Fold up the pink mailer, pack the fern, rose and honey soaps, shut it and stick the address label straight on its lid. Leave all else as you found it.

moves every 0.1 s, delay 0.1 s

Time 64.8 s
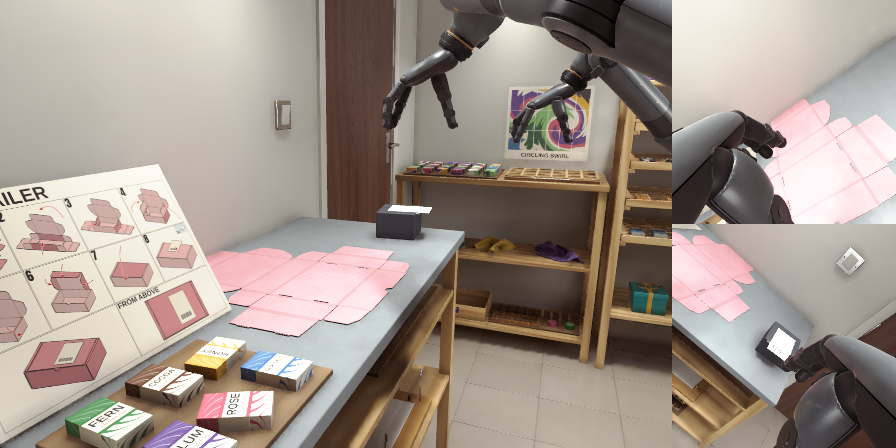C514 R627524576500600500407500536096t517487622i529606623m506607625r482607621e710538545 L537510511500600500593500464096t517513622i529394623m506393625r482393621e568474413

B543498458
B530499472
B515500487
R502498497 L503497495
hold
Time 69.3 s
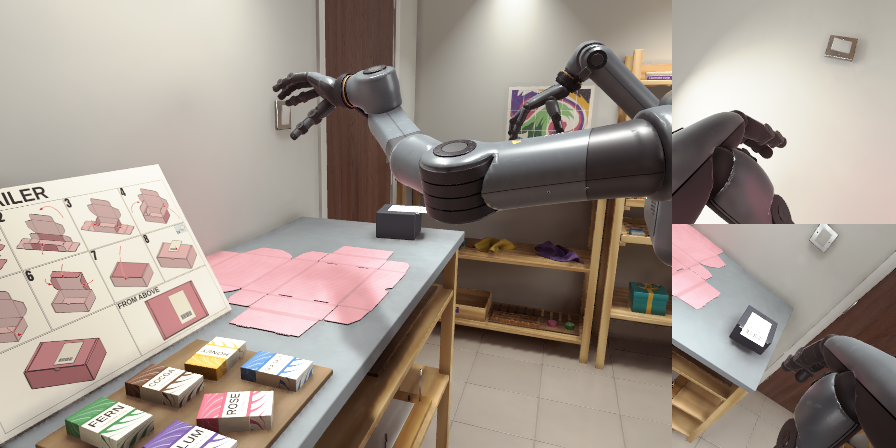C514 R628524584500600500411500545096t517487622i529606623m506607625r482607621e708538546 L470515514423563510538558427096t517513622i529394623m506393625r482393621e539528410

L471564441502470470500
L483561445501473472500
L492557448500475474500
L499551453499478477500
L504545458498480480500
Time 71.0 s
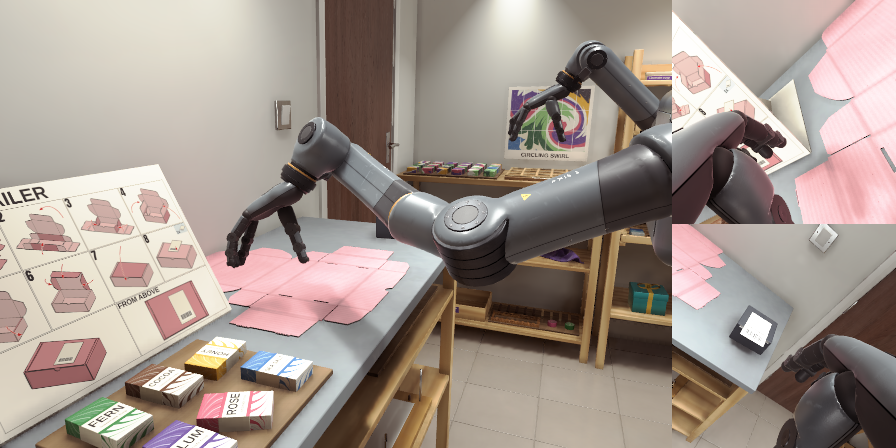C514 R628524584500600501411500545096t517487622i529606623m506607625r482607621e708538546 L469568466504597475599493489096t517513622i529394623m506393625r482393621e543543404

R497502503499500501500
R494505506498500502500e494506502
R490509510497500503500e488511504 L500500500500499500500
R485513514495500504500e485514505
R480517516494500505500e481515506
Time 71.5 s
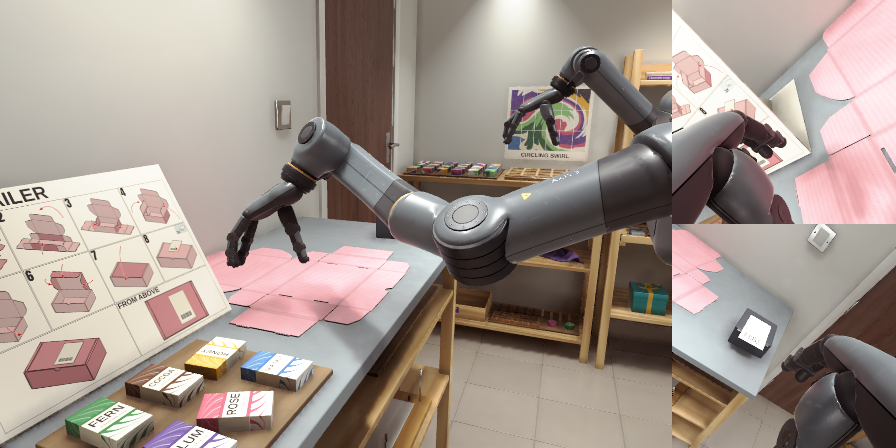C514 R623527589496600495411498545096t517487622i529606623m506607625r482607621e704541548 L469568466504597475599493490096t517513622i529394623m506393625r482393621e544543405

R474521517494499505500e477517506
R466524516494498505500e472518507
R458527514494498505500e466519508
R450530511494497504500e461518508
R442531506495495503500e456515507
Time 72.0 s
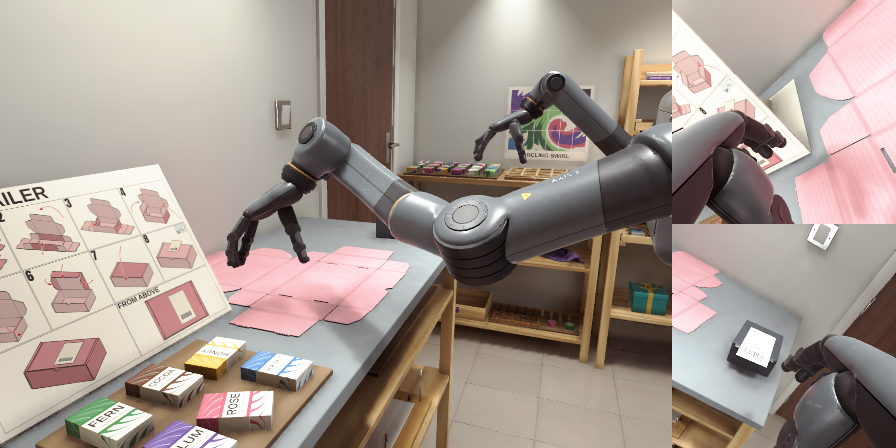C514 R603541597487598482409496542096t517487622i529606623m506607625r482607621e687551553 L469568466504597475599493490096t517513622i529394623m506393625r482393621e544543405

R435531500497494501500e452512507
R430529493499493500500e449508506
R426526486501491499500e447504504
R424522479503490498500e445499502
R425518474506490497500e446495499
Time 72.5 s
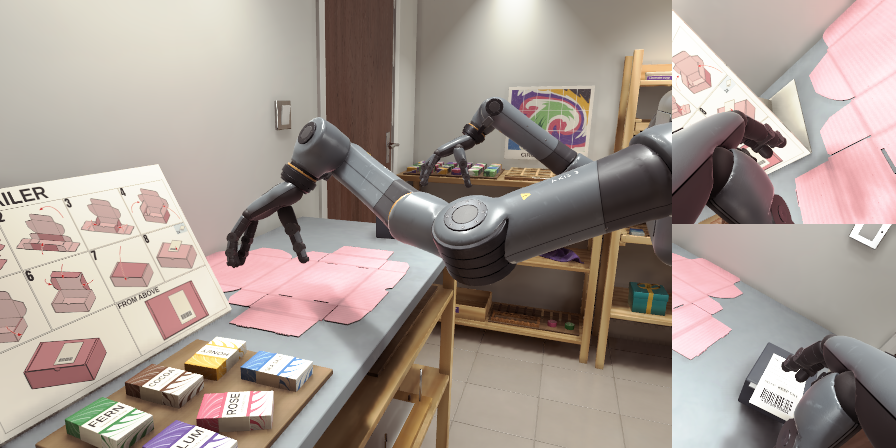C514 R564556593492597478404499527096t517487622i529606623m506607625r482607621e658553556 L469568466504597475599493490096t517513622i529394623m506393625r482393621e544543405

R429513471509490497500
R434507469511490497500
R440502470513490497500
R447498472514490497500e459481493
R454496475515492497500e465479493
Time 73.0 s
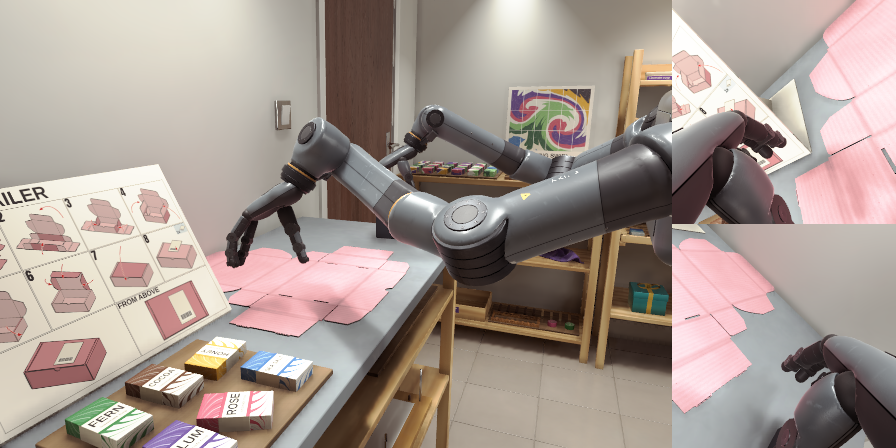C514 R529560578503600497400503508096t517487622i529606623m506607625r482607621e630545554 L469568466504597475599493490096t517513622i529394623m506393625r482393621e544543405

R462493479515493498500e470482492
R469491482513493498500e475483492
R475491486512495499500e480484494
R481492490510496500500e484487495
R487494493507497500500e490493495
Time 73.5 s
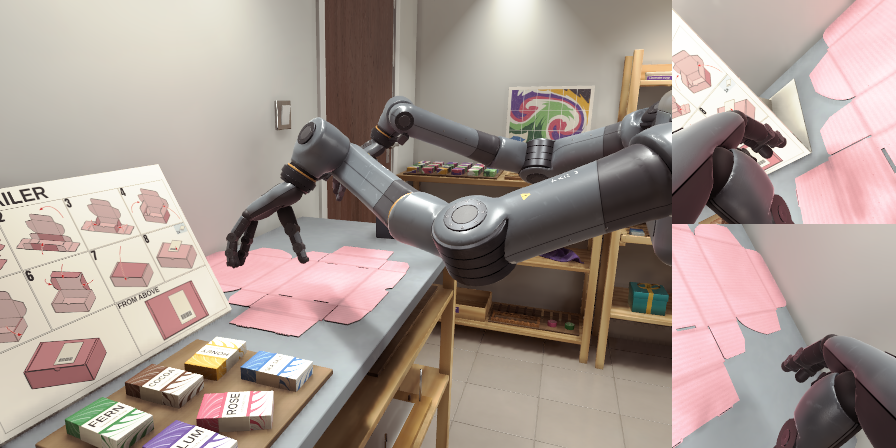C514 R513556570507598521400507499096t517487622i529606623m506607625r482607621e617536550 L469568466504597475599493490096t517513622i529394623m506393625r482393621e544543405

R493496496504499500500e494496497
hold
R500499500
hold
hold
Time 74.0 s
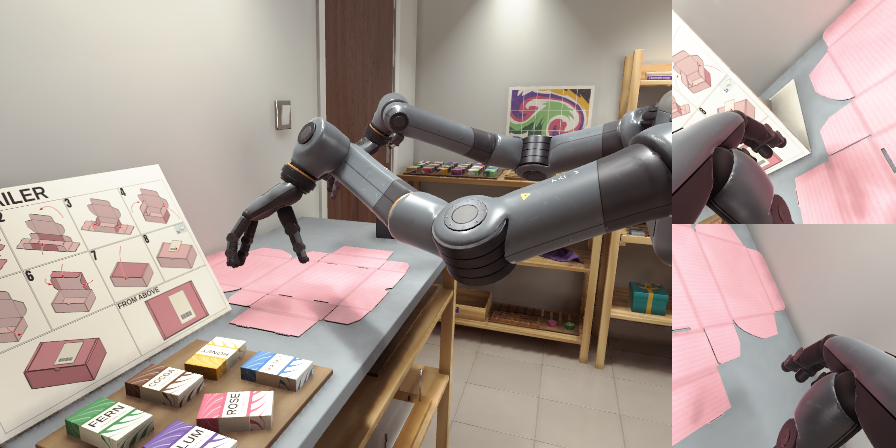C514 R511555569507597525400507498096t517487622i529606623m506607625r482607621e615534549 L469568466504597475599493490096t517513622i529394623m506393625r482393621e544543405

R499515499500499500500 L500508500
R499531498 L499516500
R499538498 L499520500
R499537499 L499519500
R499536499500499501500 L499519499
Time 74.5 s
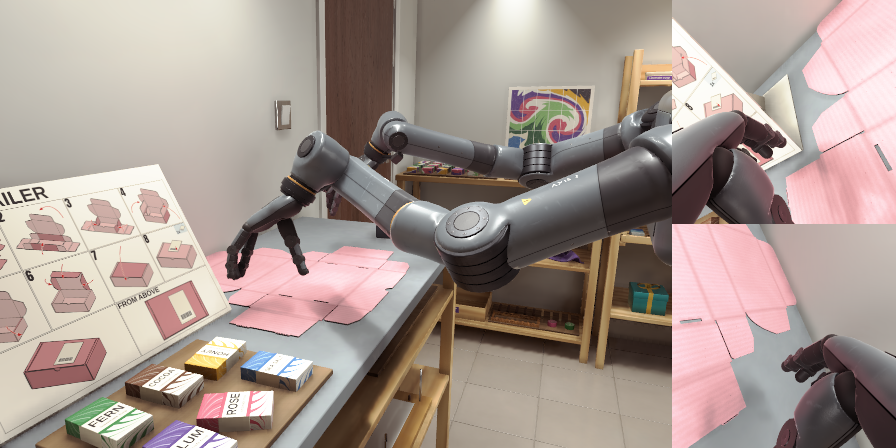C514 R510570569507597525400507497096t517487622i529606623m506607625r482607621e617541548 L469576466504597475599493489096t517513622i529394623m506393625r482393621e545546404

R499533498 L500517499
R500520499 L500510500
hold
R500500500 L500500500
hold
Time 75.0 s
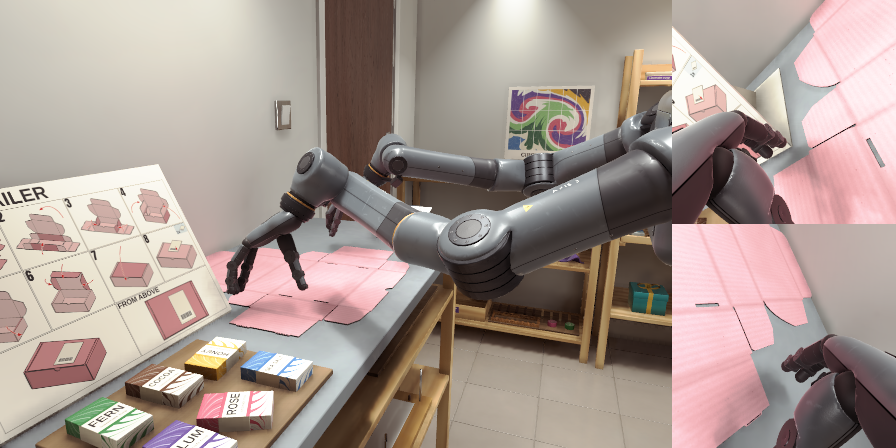C514 R510579568505597525400506496096t517487622i529606623m506607625r482607621e618545546 L468580466504597475599493490096t517513622i529394623m506393625r482393621e546548404

hold
R500499500
hold
R500498500
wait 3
R499514500 L500514500
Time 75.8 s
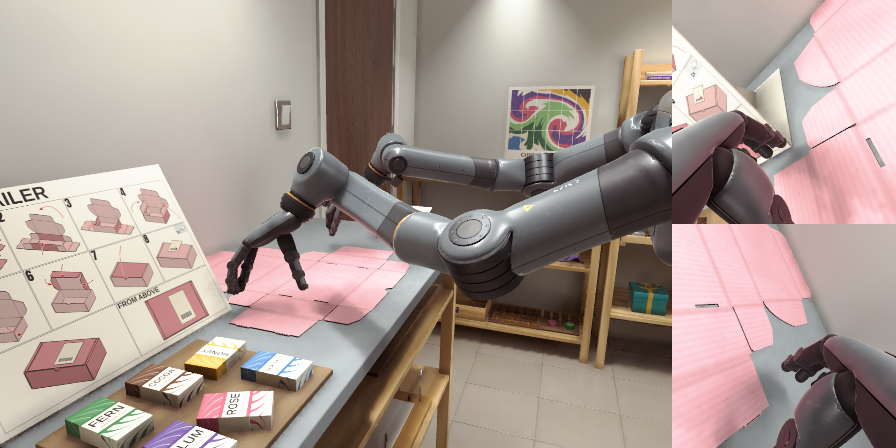C514 R510579568505597525400506496096t517487622i529606623m506607625r482607621e618544546 L468580466504597475599493490096t517513622i529394623m506393625r482393621e546548404

R497527500500501500500 L500526500
R498525500 L500524500
R500515500 L500514501
R505506498 L505505503
R511501496 L512501504500501500500
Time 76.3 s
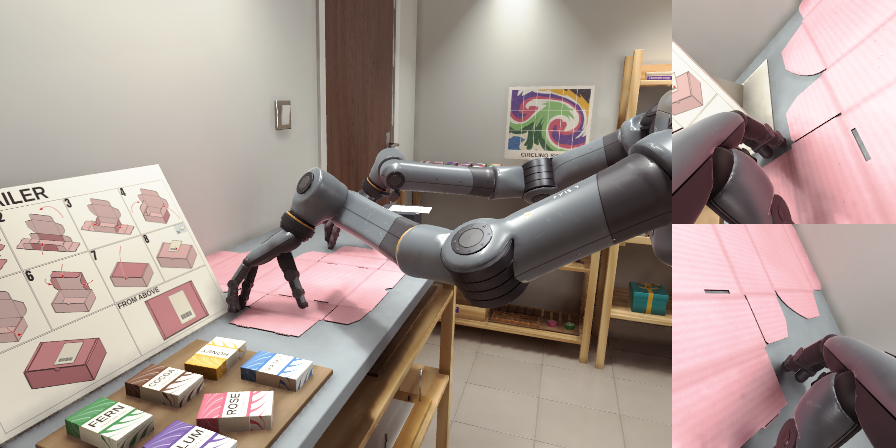C514 R509588568506597524400506497096t517487622i529606623m506607625r482607621e618548545 L468590466504597475599493490096t517513622i529394623m506393625r482393621e548551405

R519501495 L518501499500507500500e503507482
R525501495 L522501491500514499500
R529501494 L525501487500517499500
R530500493 L525500487500517499500i500502501
R529500494499500499500i500498501 L524500487500516499500i500503501
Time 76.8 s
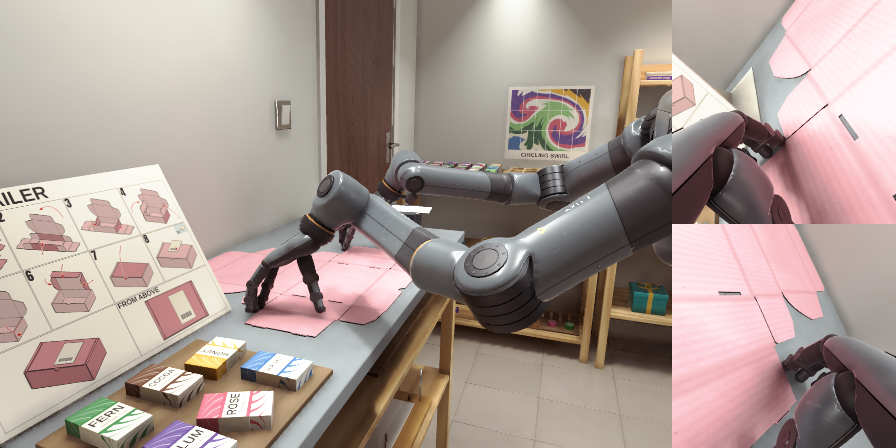C514 R521588565505597525400506497096t517487622i529607623m506607625r482607621e632554549 L479590463498597475595493469096t517513622i529392623m506393625r482393621e551556389

R528501495e528504510 L524501487500516499500
R529501495 L524501487500517499500
R529501494 L525500486500517499500i500502501
R529500494 L525500486500516499500i500503501
R529501494i500498501 L524500487500516499500e511495470
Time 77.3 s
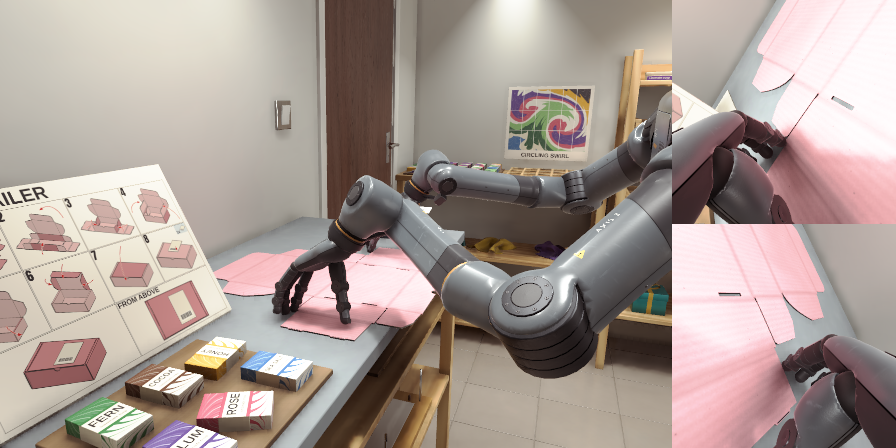C514 R539588561505597525400506497096t517487622i529607623m506607625r482607621e648556553 L494590455490597477579493439096t517513622i529394623m506393625r482393621e557558371

R527501494 L523500489500515499500
R524501494 L521501490499512499500
R520501495 L518501491
R515499495 L514498492500502499500
R506490498 L504486493
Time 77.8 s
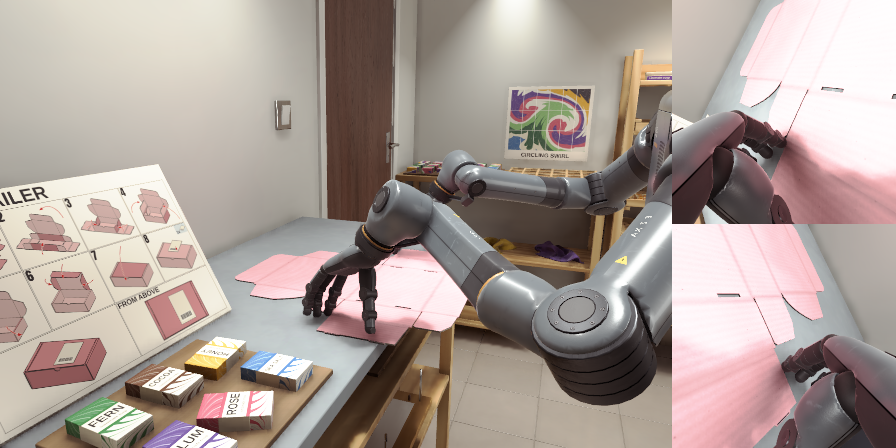C514 R550588558505597525400506497096t517487622i529606624m506607625r482607621e660556554 L504590450487597479567493426096t517513622i529394623m506393625r482393621e562556360

R498482498 L495475494i500501500
R494483485498501500500i500501500 L487478495503504500500i500499500
R493491469497503501500i500502499 L483488496506508499500
R492496458496504502500 L480495496507510498500i500499500
R492499453496504502500 L479498496509512499500
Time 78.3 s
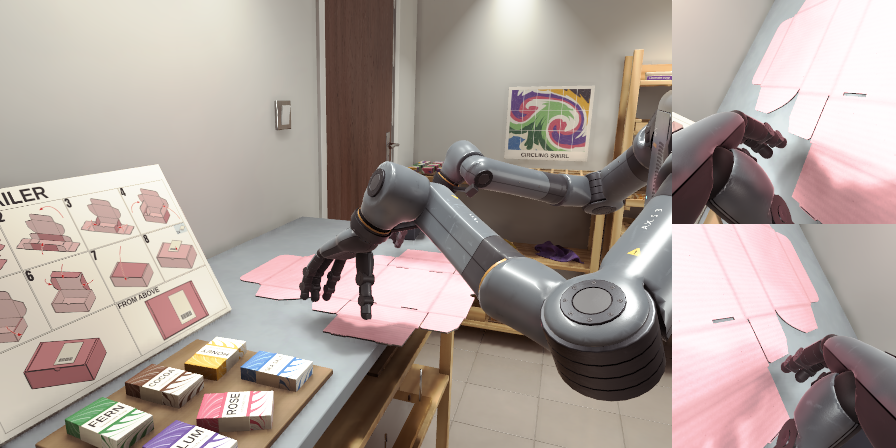C514 R549582549505598521400505500096t517487622i529605624m506607625r482607621e655558553 L499581447486598486560497420096t517513622i529394624m506393625r482393621e561552357

R492501451496504502500 L479500497510513499500
R492501451495504502500 L479500497509513499500
R492500451495504502500 L479499497509512499500
R493500451495504502500 L479499497509512499500
R493501451495504503500 L479500497509512499500
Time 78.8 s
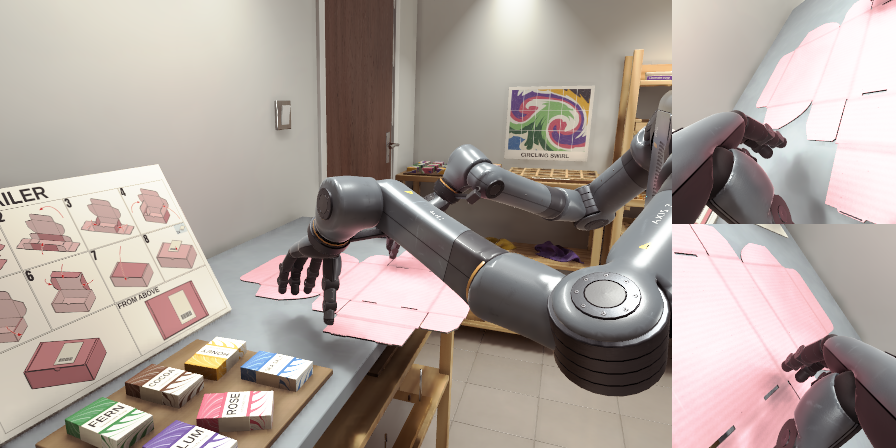C514 R544582522502599512400501508096t517487622i529606623m506607625r482607621e645566544 L487580446488599506539510408096t517513622i529394624m506393625r482393621e560550356

R492501451496504502500 L479500497509513499500
R492501452496504502500 L479500497509513499500
R493500452495504502500 L478500497509512499500
R493501452495504502500e480507478 L478499497509512499500
R493500454496504502500e481505479 L481499498509512499500
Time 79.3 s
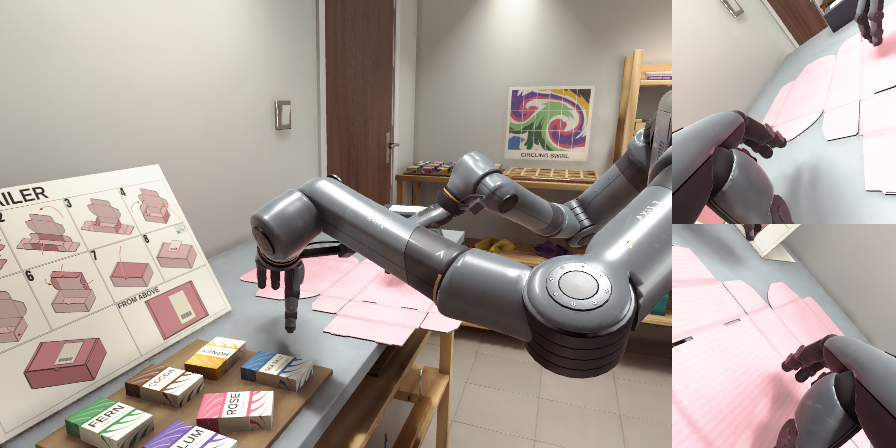C514 R540583495499600503401498517096t517487622i529606623m506607625r482607621e634571532 L475580445494596526517526405096t517513622i529394624m506393625r482393621e554549366

R496500472e489503486 L489500500505508499500
R499500491499501501500e497501496 L497500500
R501500500
L501499500500499501500
hold
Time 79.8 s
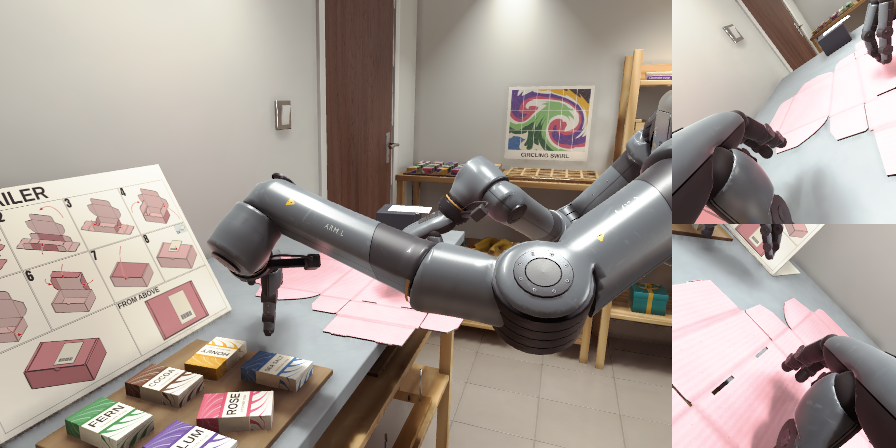C514 R538583485497600501402497520096t517487622i529606623m506607625r482607621e630572529 L471580446498595532508532406096t517513622i529394624m506393625r482393621e551548370

L499501499500500500500
hold
hold
hold
hold
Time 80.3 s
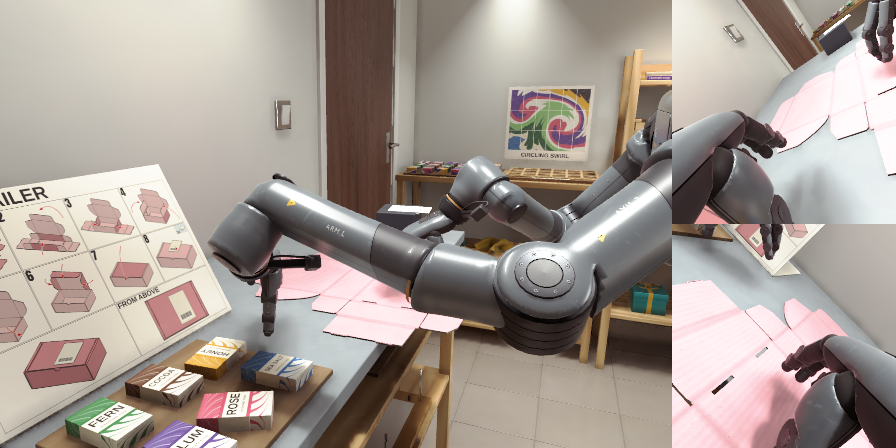C514 R538583485497600501402497520096t517487622i529606623m506607625r482607621e631572529 L471580445498595532508532406096t517513622i529394624m506393625r482393621e551548370

hold
R501501500
hold
hold
hold
Lt505497501i500497499
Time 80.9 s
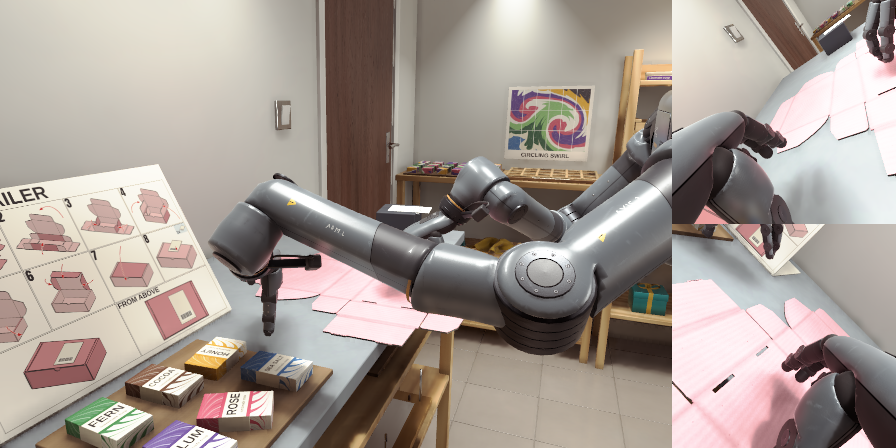C514 R538583485497600501402497520096t517487622i529606623m506607625r482607621e631572529 L471580445498595532508532406096t517513622i529394624m506393625r482393621e551548370

Lt533477502i501488494m500492499r500497499
Lt557447490i502478488m500480496r499488495
Lt553421470i504469477m500466486r498476488
Lt516412454i503476481m500469484r497473484
Lt489435461i502486487m500480487r498477482
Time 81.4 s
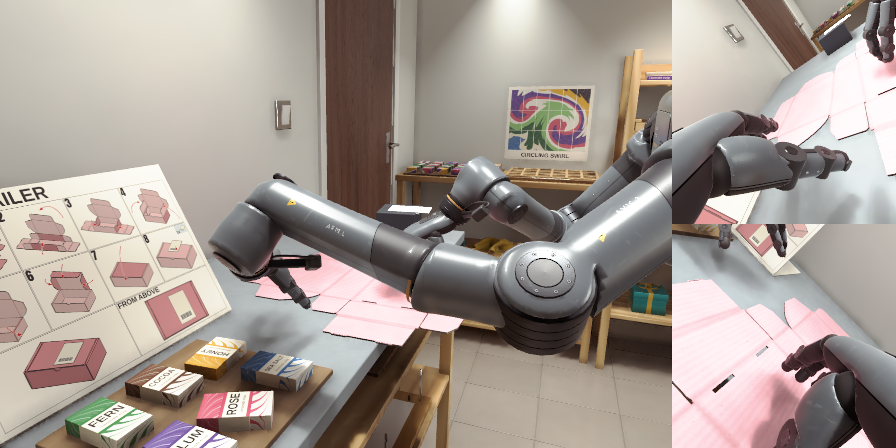C514 R538583485497600501402497520096t517487622i529606623m506607625r482607621e631572529 L471580445498595532508532406055t583434595i532366606m506360613r480370610e551548370

Lt478465480m500490491r499487488
Li501496495m500493493r499493493
Lt492495498i500499499
R501505502 L500504501t495497499
R503515504500499500500 L499513501t496498499i500496495
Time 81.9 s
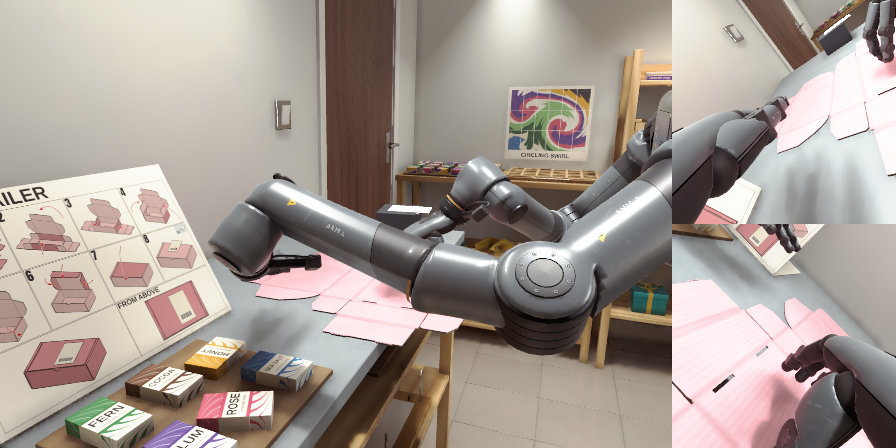C514 R538585485497600501402497520096t517487622i529606623m506607625r482607621e631572529 L471582446498595532508532406027t560398574i533361601m506347602r478356597e551549370

R504517504501499503500 L499520502m500500499
R504511502504500510500 L499522503
R504505499506500515500 L499522502500499500500i500500499
R505504498507500516500 L498521501
R505504498507500516500 L498521501i500500499
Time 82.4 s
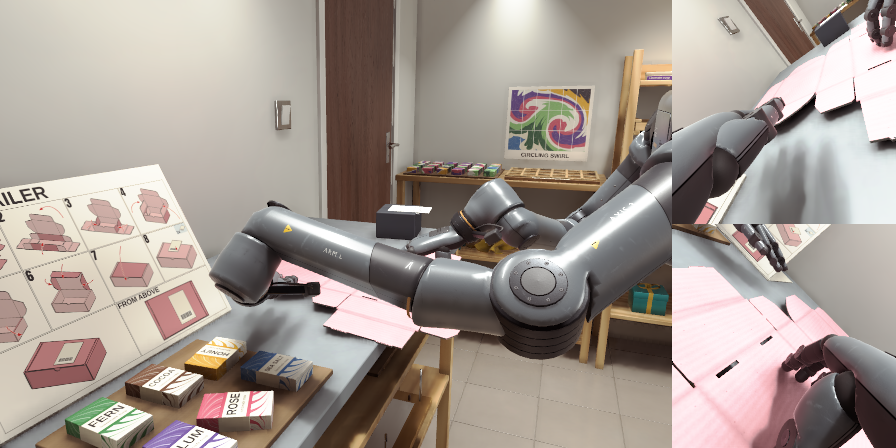C514 R540589486478597509405477519096t517487622i529606623m506607625r482607621e641575531 L470593446498595533509533406026t558397574i533362602m506347601r478356597e552552374

R504504499506500516500 L498521502i501496495m500500501
R503503499505499513500 L502518510500501501500
L507510524500502501500
L510505534501504500500
L510504536503506500500m500500499
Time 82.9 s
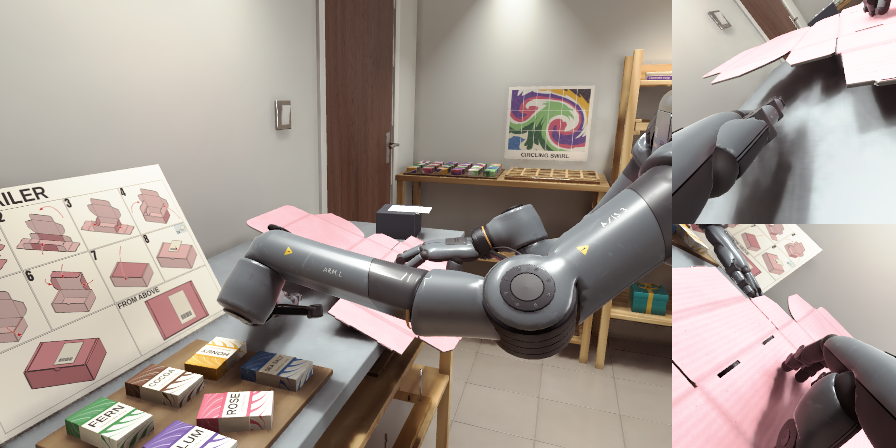C514 R540590486462591516410459516096t517487622i529606623m506607625r482607621e648576532 L473600456499594533505533406027t558397574i533361601m506347602r478356597e551555381

L509504535505506500500
L509504535506506500500m500500499
L509505535506506500500
L509505536505506500500
L508503536504507500500
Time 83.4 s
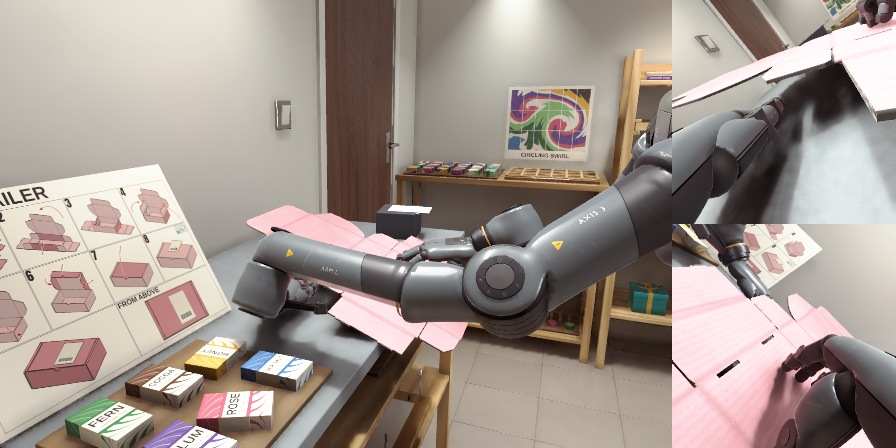C514 R540590486462591516410459516096t517487622i529606623m506607625r482607621e647576532 L478603476503590542495543410026t558397574i533360601m506347601r478356597e550555395

L508502536503507500500
R499500500499500497500 L507501529502505500500
R498499501496501492500 L505500517
R497498501495500488500 L503500508500501500500
R496498501495500486500e483495500 L503500506
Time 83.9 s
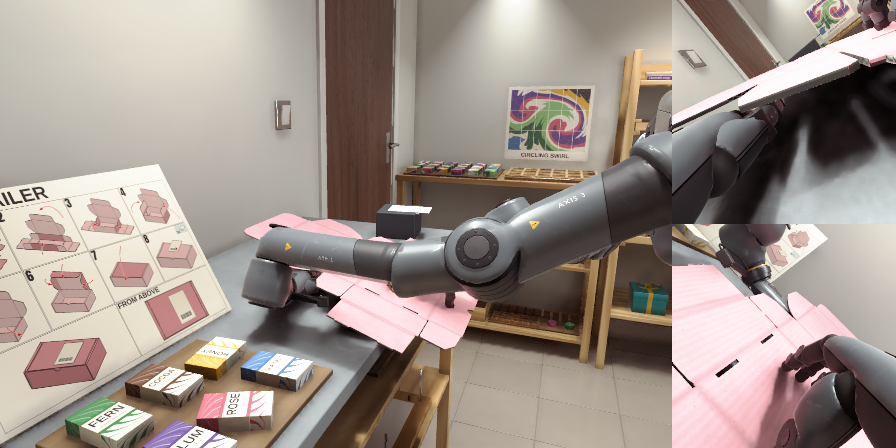C514 R540590486472595511406471518096t517487622i529606623m506607624r482607621e644576531 L482604489507589545487545412026t558397574i533360601m506347601r478356597e548550408

R496499501494500486500 L503500509
R496499502494500486500 L505501512
R497501502495500486500 L505500512
R497503501496500487500 L505500511
R498506501496500489500 L504498508
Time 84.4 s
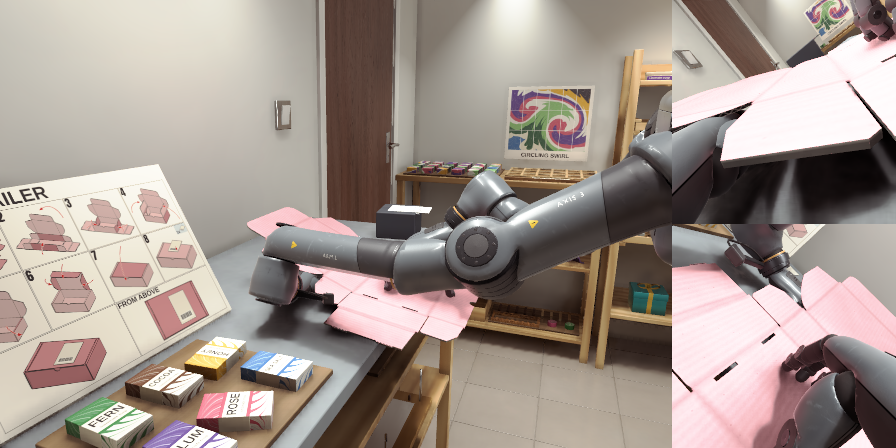C514 R539588486495600502402495519096t517487622i529606623m506607624r482607621e635573529 L484604494507589545488546412026t558397574i533360600m506347601r478356597e549551410

R499508501497500492500m500500501 L503495503e500503491
R500509500 L504490499e500506483
R500509500 L507485497
Rm500500502 L510482495t499499500
L513483494
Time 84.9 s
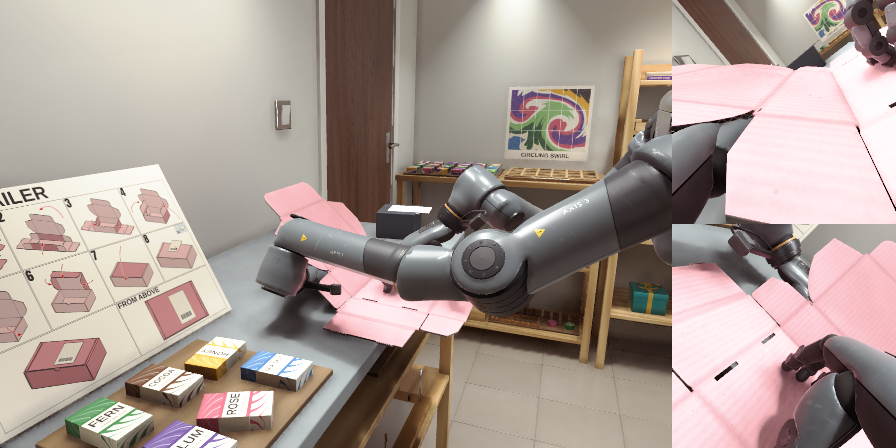C514 R539588486499600500402499520096t517487622i529606623m506607624r482607621e633573529 L488598494507589545487546412026t557397574i533360600m506347601r478356597e550555402

Rm500500502 L515486494t501500500
L516489493
L518492492t502501500
L519495492t501500500
L519499492t502501499
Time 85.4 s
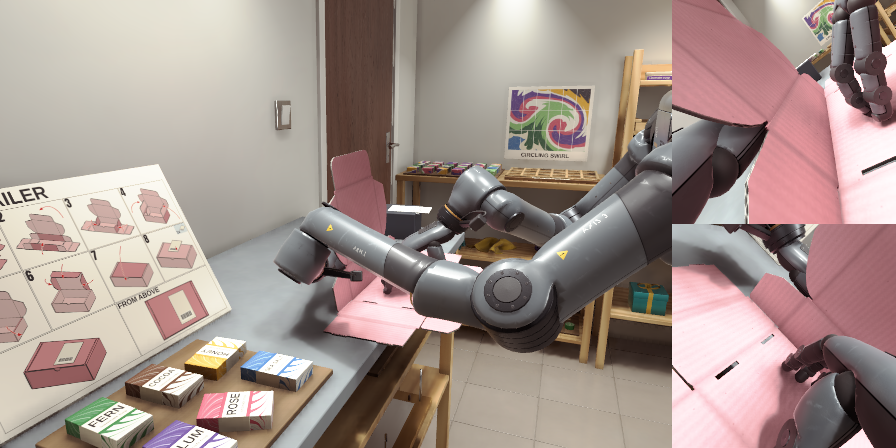C514 R539588486500600500402500520096t517487622i529606623m506607625r482607621e633573529 L498593490507589545487545412026t557397574i533360600m506347601r478356597e554561389

L518503492
L516507493500500501500t505502499
L513509493500500502500t503501500
L509508495501500502500
Rm500499500 L504505498t501500500
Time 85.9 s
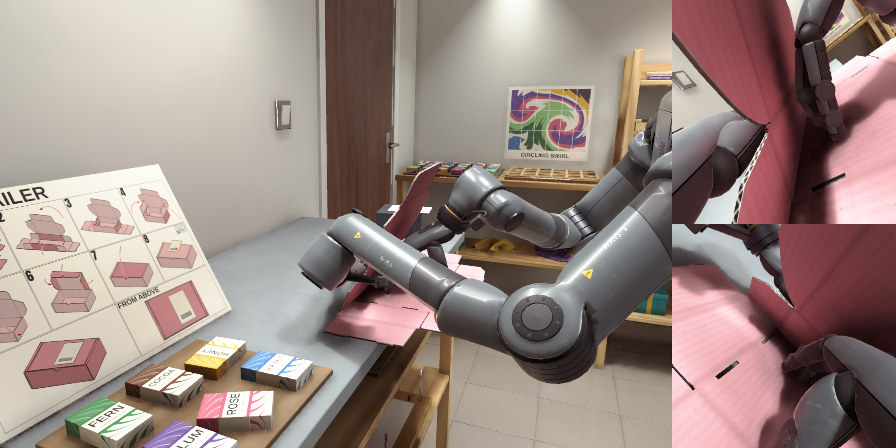C514 R539588486500600500402500520096t517487622i529606623m506608625r482607621e633573529 L506595486505589546488546412026t557396574i533360600m506347601r478356597e560565381

Lt503502500
hold
L499502500
Lt501501500
Lt503501500
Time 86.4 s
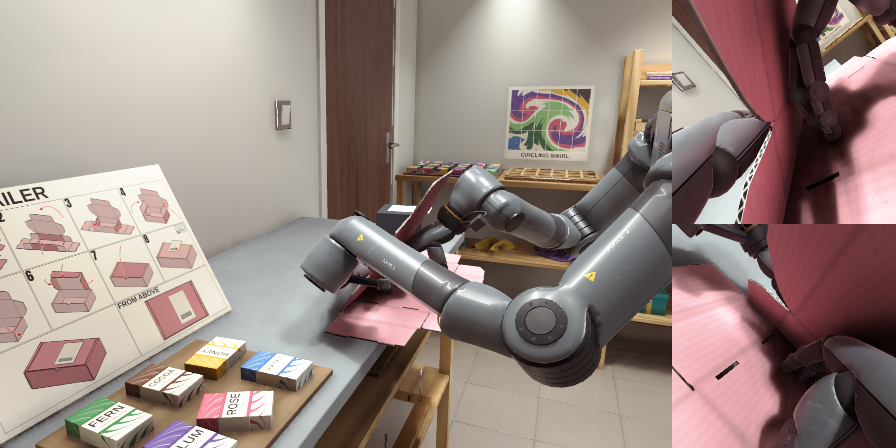C514 R539589486500600500402500519096t517487622i529606623m506607624r482607621e633573529 L506595486506589545487545412027t557397574i533360600m506347601r478356597e560565382

L500503499500500501500t503501500
hold
Lt503501500
L491499503
L476494509500501499500
L466494512t502501500
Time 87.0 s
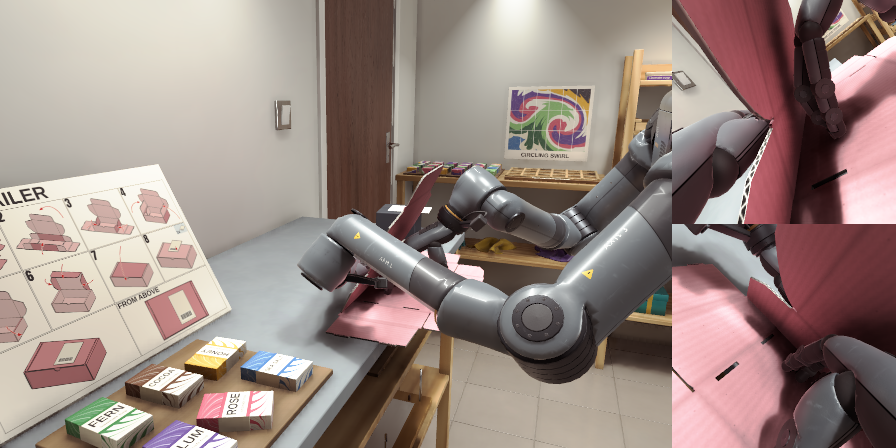C514 R539589486500600500402500519096t517487622i529606623m506607624r482607621e633573529 L501594488507589544487545412027t560398574i533360600m506347601r478356597e557563386

L463501509
L463506500t501500500i500497496
L463506489500498501500t499499500
L468503478499497500500t498499500
L477500470497495500500t497499500i500500499
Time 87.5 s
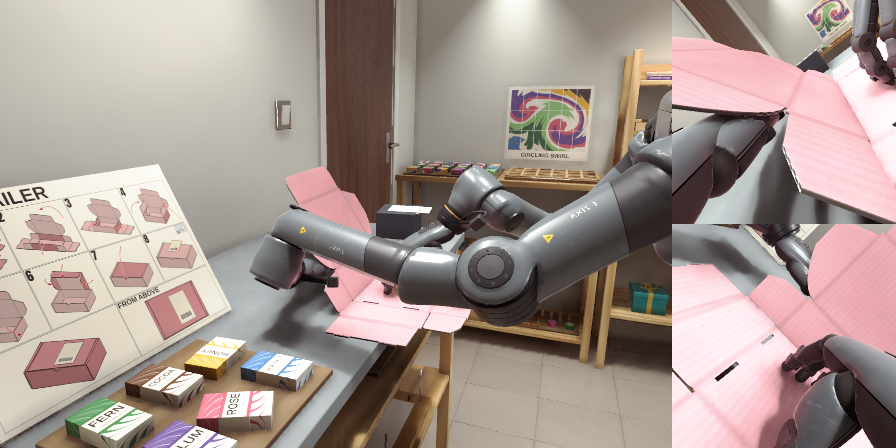C514 R539589486500600499402500519096t517487622i529606623m506607624r482607621e633573529 L482595485506589544489545411027t560398574i533360600m506347601r478356597e548553399

L484499465495493501500
L487498462495493501500i500500499e502500469
R500501501m500500501 L488498461495493500500i501496495
R500492501 L487498462494492500500
R499486501 L490498462495493500500
